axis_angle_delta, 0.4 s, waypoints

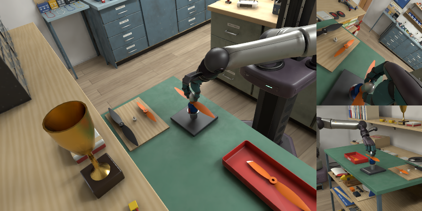R 501 -20 134, 1 1 -100, 1 -100 -1, 19, tips 13 29 124, 23 63 125, 6 64 125, -10 43 56, -22 42 51. Camera 904 517 711, -31 -68 -67, -83 53 -15

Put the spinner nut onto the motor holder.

position: 0.0 0.0 0.0; rotation: -0.01 0.02 -1.00 39.5; gripper: 2.1; thumb: 0.0 -0.2 0.0; index: 0.0 0.2 0.0; middle: 0.0 0.2 0.0; ring: 0.0 0.0 -0.1; little: 0.1 -0.1 0.1
